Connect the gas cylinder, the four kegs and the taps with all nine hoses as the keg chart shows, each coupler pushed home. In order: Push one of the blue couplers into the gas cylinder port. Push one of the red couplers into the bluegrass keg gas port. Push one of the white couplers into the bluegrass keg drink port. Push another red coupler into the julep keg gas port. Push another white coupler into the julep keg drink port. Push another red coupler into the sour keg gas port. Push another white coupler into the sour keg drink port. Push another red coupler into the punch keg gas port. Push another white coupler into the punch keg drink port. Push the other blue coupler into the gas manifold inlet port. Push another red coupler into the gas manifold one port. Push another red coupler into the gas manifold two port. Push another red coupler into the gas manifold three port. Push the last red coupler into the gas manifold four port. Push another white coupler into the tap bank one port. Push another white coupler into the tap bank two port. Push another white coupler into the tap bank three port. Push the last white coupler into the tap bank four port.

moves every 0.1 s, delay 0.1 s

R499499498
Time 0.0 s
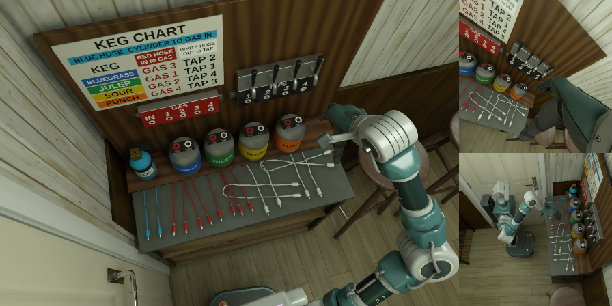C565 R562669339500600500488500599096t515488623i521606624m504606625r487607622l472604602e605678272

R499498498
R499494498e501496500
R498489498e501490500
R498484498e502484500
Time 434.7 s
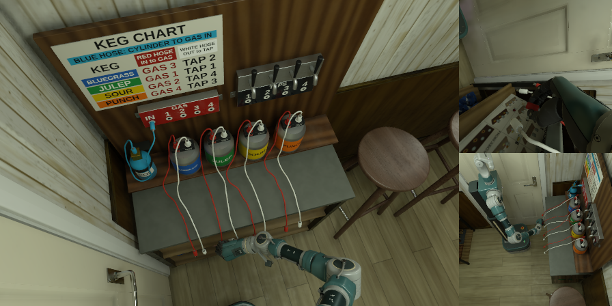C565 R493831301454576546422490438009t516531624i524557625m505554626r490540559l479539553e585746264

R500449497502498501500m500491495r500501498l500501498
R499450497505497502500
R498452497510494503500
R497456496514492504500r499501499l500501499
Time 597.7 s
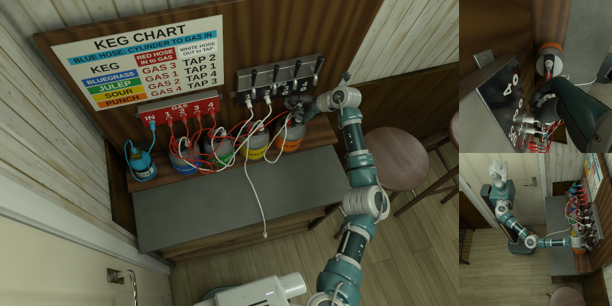C565 R553734410412521543519598492000t515543622i523552624m506552623r490543556l478542551e594714309

R498496504493504497500t500499502m500498502
R497498505t500502501i500498500
R498499503t501503499m500499499
Rt501510496i499496498m500496497r500500498l500501498
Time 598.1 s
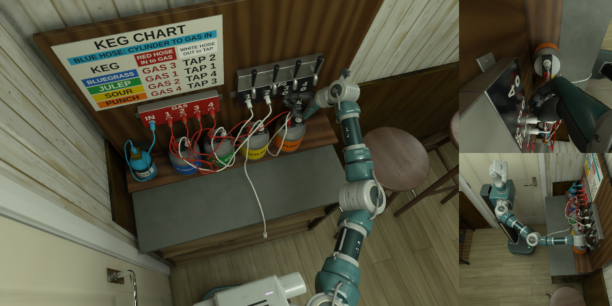C565 R553734413415527545521596483000t515540625i524551625m506551626r490540566l479539560e590711313

R499499498t502513494i498494497m500494496r500500497l501500497
Rt500504499i499497499m500497499l501501497
Rt500502500i500498500m500498500r500500497l501500497
Rr500500497
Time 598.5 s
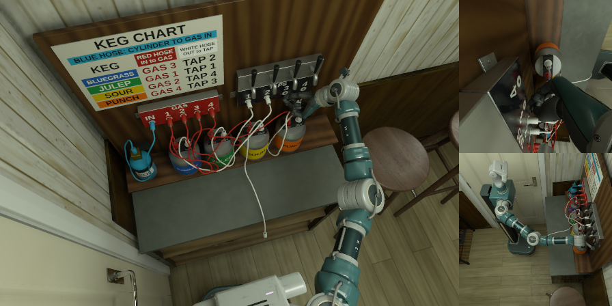C565 R553734413415526545521596484000t515542624i523551625m506550625r490540563l479539557e590711313

Rr500501497l500500498
Rl500501499
hold
Rr500501500
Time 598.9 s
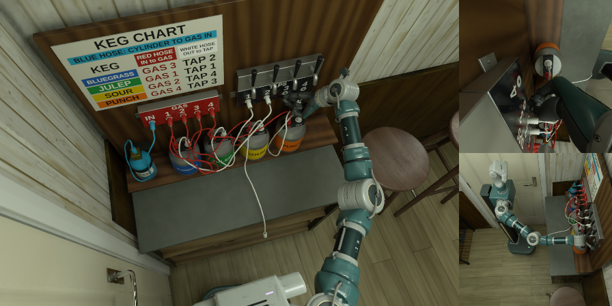C565 R553734413415526545521596484000t515542624i524550626m507550625r490541560l479540554e590711313

hold
Rr500500501
Rl500500501
hold
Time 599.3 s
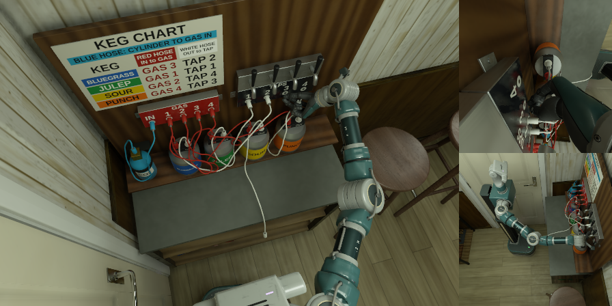C565 R553734413415526545521596484000t515542624i524550626m507550625r490541561l479540555e590711313

Rt500504499i499497499m500497499
hold
hold
Rt500503499i499499499m499499499
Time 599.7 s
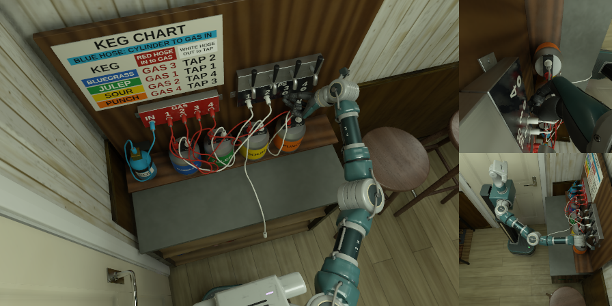C565 R553734413415526545521596484000t515541624i524550625m507550626r490541561l478540555e590711313

Rr500500501
Rt500505498i499497499m499497498
Rm500497499r499500500
Rr500500499
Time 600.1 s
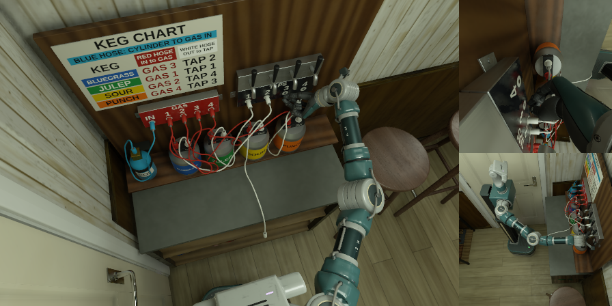C565 R553734413415526545521596484000t515542624i524550625m506550625r490541562l478540556e590711313

R501498492
R503497483
R506497472i500498499m500498499
R508497465l500500499
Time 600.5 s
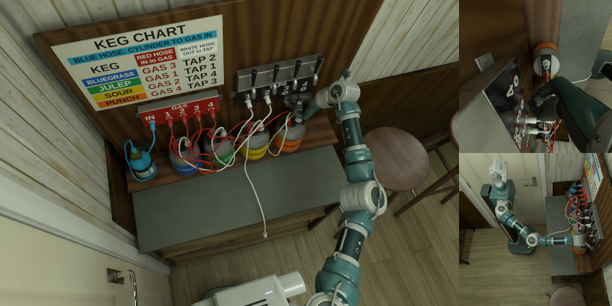C565 R554733407415527545521596484000t515541624i524550625m506550626r490541561l478540555e597714308

R509499462
R508500462
R508503462
R508505463
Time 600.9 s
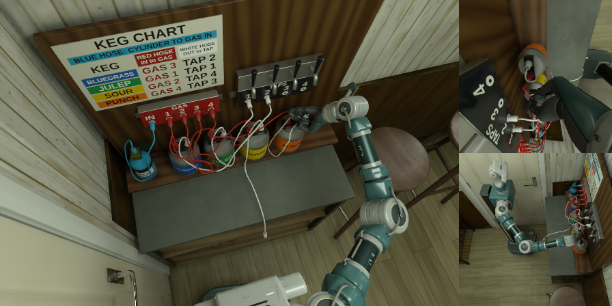C565 R558733392415527546521596484000t515542624i524550625m507550626r490541561l478540555e611717296

R509507463
R508508463
R508510464
R508512465t501508498i498496499m499496498l501500500
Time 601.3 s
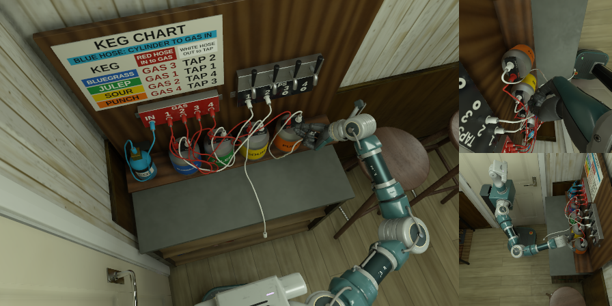C565 R561736379415527546521596484000t515542624i524550625m507550626r490541561l478540555e621718283

R508515466t502514495i497492497m499493496r500501499
R508517466t502518493i497490496m499491495r500501498l500500498
R507519468499500500500m499491495r500501497
R507520469l500501498
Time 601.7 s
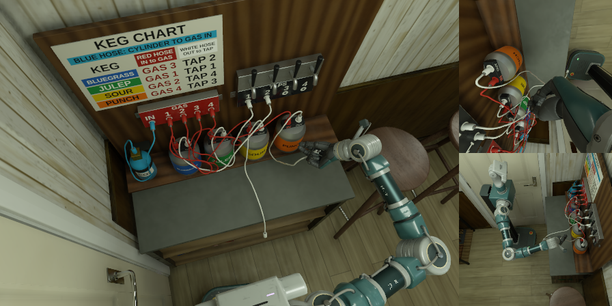C565 R564743366415527545521596484000t515543624i524549625m507549625r490542559l479540554e629715269

R507522470498501500500t502517493r500501497l500501498
R507522470497502500500
R506524471496503500500
R505525471496504500500
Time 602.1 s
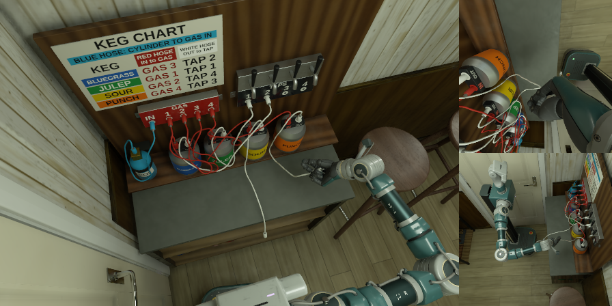C565 R567752354416528547521596480000t515544624i524549625m506549625r490543556l478541551e633709259

R505526472495505500500r499500499
R504526474494506499500
R504528475492507499500
R503529477492508499500
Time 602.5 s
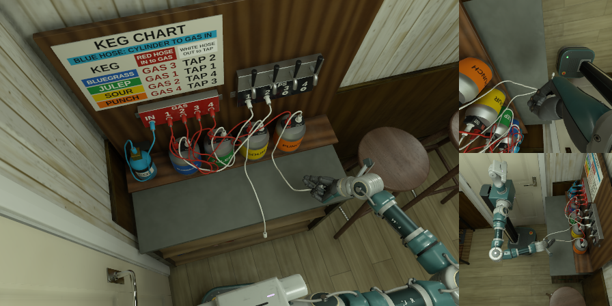C565 R570763343420532551519594472000t515544624i524549625m506549625r490543556l478541551e635703252

R503530477491509500500
R503530478490510500500
R503531480489510500500
R502532481489511500500
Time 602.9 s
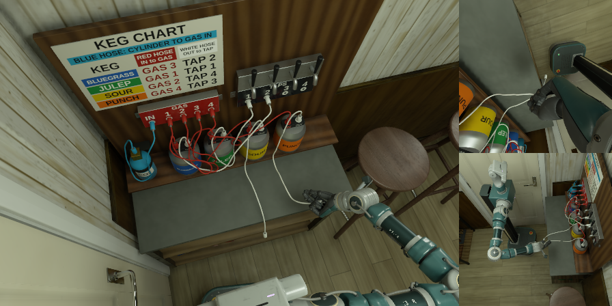C565 R572776335427539556514589457000t515544624i524549625m506549625r490543556l478541551e635702251

R501532483488511501500
R501532484486512503500
R501531487485512504500
R500531488485512505500
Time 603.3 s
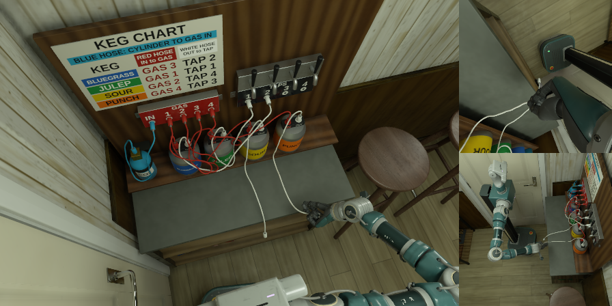C565 R573790328435547560503580440000t515544624i524549625m506549625r490543556l478541551e635707252

R500529491486512506500
R500528492486512507500
R500526493486511508500
R500524494486511508500
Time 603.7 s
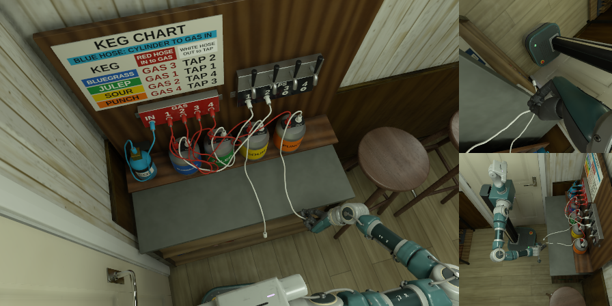C565 R573802325441553560484566427000t515544624i524549625m506549625r490543556l478541551e634714254

R500524495486511508500
R499523496486511508500t501512496i498495498m500495497
R499523497486511509500t501505498i499499499m500499499r500501498l500501498
R499522497486511509500t500500499i499501500m500501500r500500501l501500500
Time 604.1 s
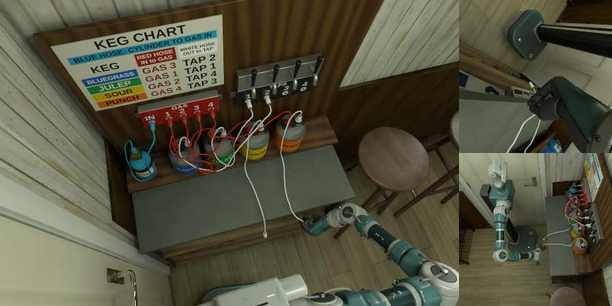C565 R574814323443558558462545419000t515543624i524550625m507550625r490543555l478542551e631723256

R500522497486511509500m499500500r500499504l501499503
R500521498487511509500t500502499i499499500l501498504
R500521498487511509500i500498499r500499504l501499503e490521507
R499521498487511510500m500499499
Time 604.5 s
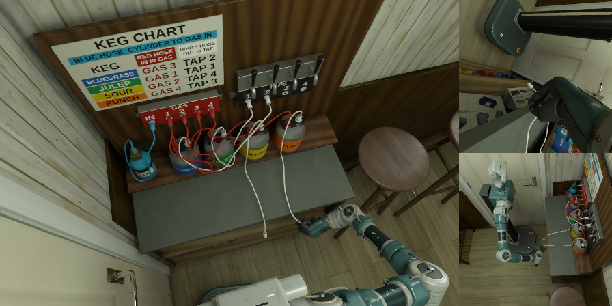C565 R574822322444561556447525419000t515542624i524551626m506550625r490542559l478540553e627731258

R499521499487511510500t501503499
R499521499487511510500l500500501
R500519500488510509500
R499518499489509508500
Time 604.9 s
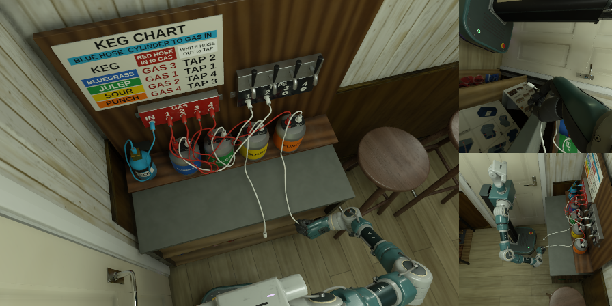C565 R574832322443563553432499427000t516542623i525551625m506550625r490541561l478540555e622741261

R499512499492506506500
R499506499m500498499
Rt500507498i498494498m500495498
R499499499t501514495i497491497m500492496r500500499l501500499
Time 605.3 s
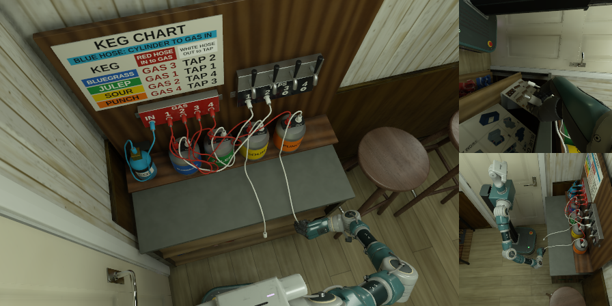C565 R574835322442564551428490431000t516542623i525551625m506550625r490541561l478540555e619746262

Rt502518493i496490496m499491495r500501498l500501498
Rm499492496r500501497
Ri497490496l500501498
R500500500r500501497l500501498
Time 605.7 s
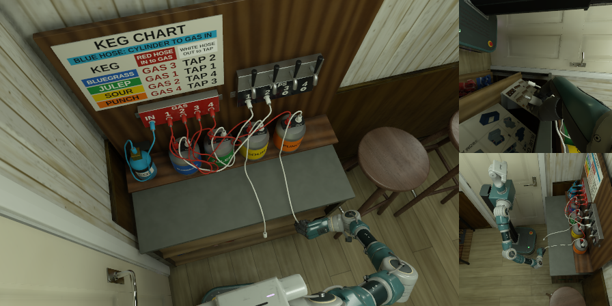C565 R574835322442564551428490431000t515544623i523550625m506548624r490542558l478541553e619745262

hold
Rt501517493
hold
hold
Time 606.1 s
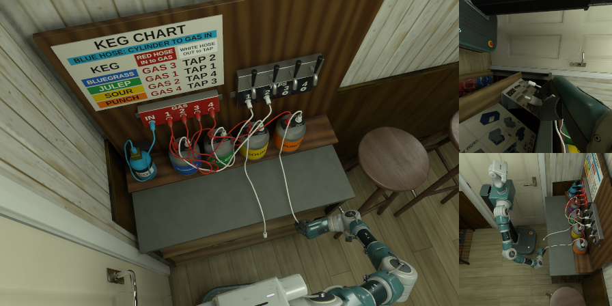C565 R574835322442564551428490431000t516544623i525550625m506548624r490543556l478542551e619746262

Rt501512495i497493497m499495497
Rt500503499i499498499m500498499
R500499499t500499500i500501500m500501500
Rt500499500i500501500m500502500
Rt500499500i500502500m500502500
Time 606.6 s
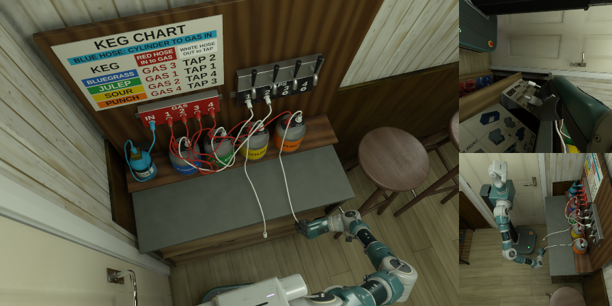C565 R574835322442564551428490431000t516542624i525551626m506550625r490543556l478542551e619746262

R499499499t500498500i500502500m500502500
Rt499493500i502510501m500508500r500499502l500499501
Rt499487501i500512500m500514501r500498503l501498503
Rt499482500i500516500m500518500r500499503l501498506
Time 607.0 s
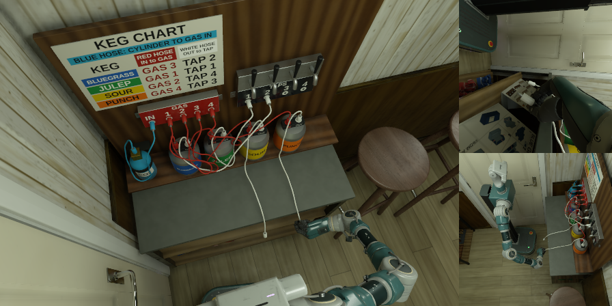C565 R574835323442564551428490431003t516538624i526557626m506555625r490542557l478541552e619746262

Rt500485500i499513499m500515500r500499506l500499504
Rt500492500i499509500m500509500r500499505l500500502
Rr500499505l500500502
Rt500499500i499501500r500500502
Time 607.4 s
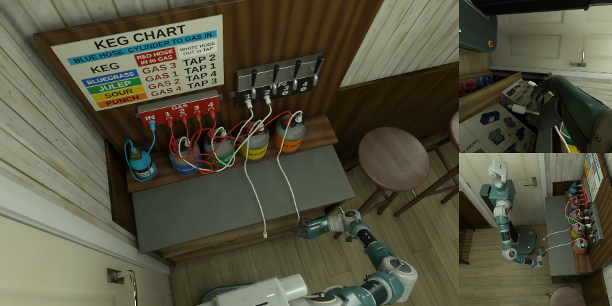C565 R574835322442564551428490431036t515522624i524572626m506572625r490540564l478540557e619746262

Rr500500502
Rl501500501
Rl501500501
hold
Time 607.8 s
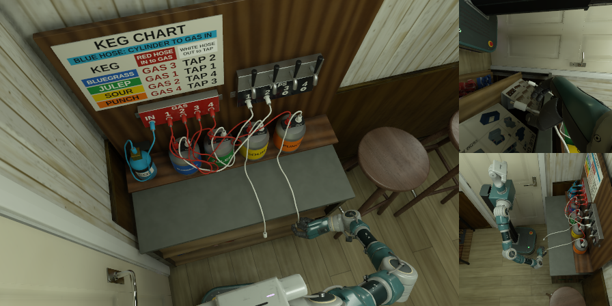C565 R574835322442564551428490431036t515521624i524572625m506572625r490540566l479540559e619746262

R500499499l500499501
hold
R500498498
R500498498
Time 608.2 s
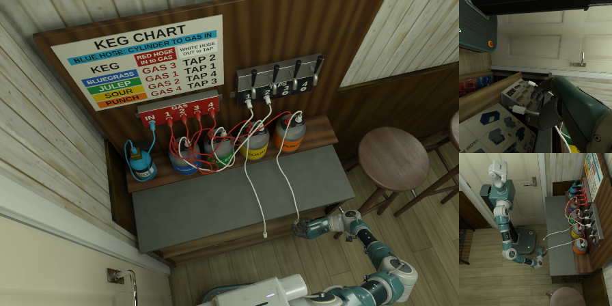C565 R574835322442564551428490431036t515521624i524572625m506572625r490540566l478539559e619745262

R503495496
R505492494
R507490492
R508490492500501500500
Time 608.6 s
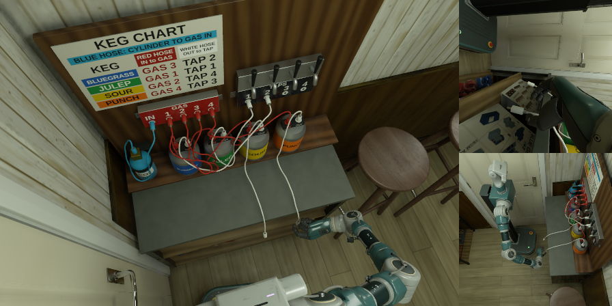C565 R576833321442564551428490431036t515521624i524572625m506572625r490540566l478539560e621743260

R508490492
R508490492
R508490492
R506492493
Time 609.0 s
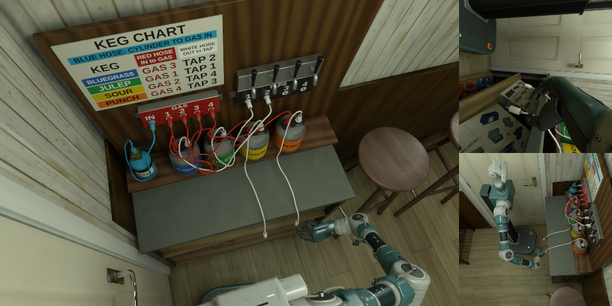C565 R580829317443564552428490432036t515521624i524572625m506572625r490540566l478539560e625738257

R503495495
hold
hold
R500501500
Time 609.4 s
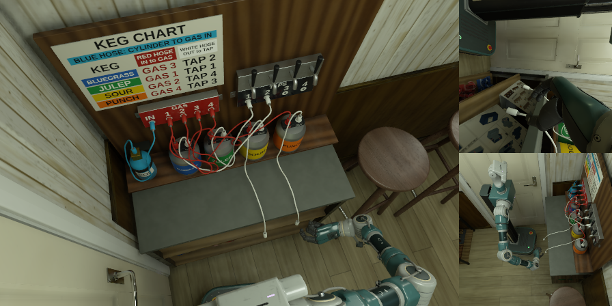C565 R581827316443564552428490432036t515521624i524572625m506572625r490540566l478539560e625737257

R499509501502500500500
R499517503504500500500
R497522505505500501500
R496522507504500501500
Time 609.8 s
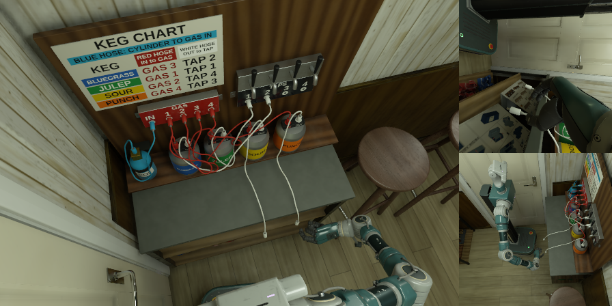C565 R581833318442561554428493431036t515521624i524572625m506572625r490540566l478539560e622743258

R492520509503500500500
R489516511
R487513511
R488511509
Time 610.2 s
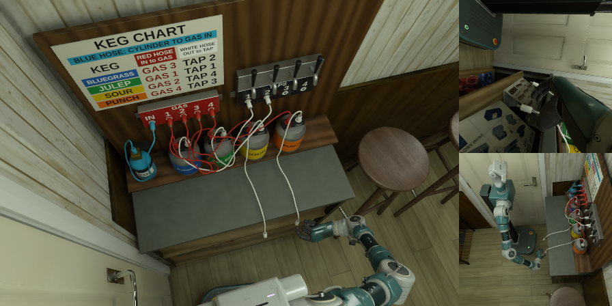C565 R577841323442559556428494431036t515521624i524572625m506572625r490540566l478539560e615750262

R493506505
hold
R499499499
hold
